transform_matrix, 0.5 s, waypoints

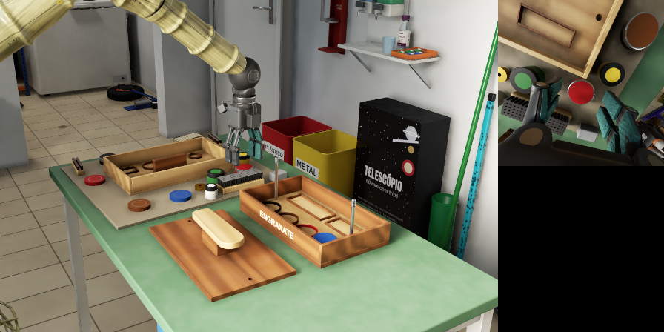R 895 -159 61, -1 0 -100, 96 28 -1, 70. Camera 291 -1533 633, 38 85 -37, 91 -41 0
matrix: -0.278 0.961 -0.010 0.895 0.961 0.278 -0.004 -0.159 -0.001 -0.011 -1.000 0.061; gripper: 0.070

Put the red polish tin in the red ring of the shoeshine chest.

matrix: -0.280 0.960 -0.009 0.896 0.960 0.280 -0.004 -0.159 -0.002 -0.009 -1.000 0.033
